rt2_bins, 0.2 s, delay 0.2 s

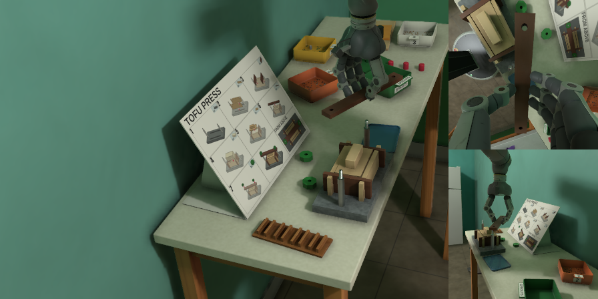R 542 -151 199, 1 0 -100, 93 -38 1, 26, tips 0 -27 176, 30 22 178, 0 22 178, -30 22 178. Base. Camera -20 1197 1015, 51 -66 -55, -83 -54 -12

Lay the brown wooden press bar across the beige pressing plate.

0 120 159 126 128 129 157 237 128 128 128 128 128 128 128 128 128 128 128 128 128 128 128
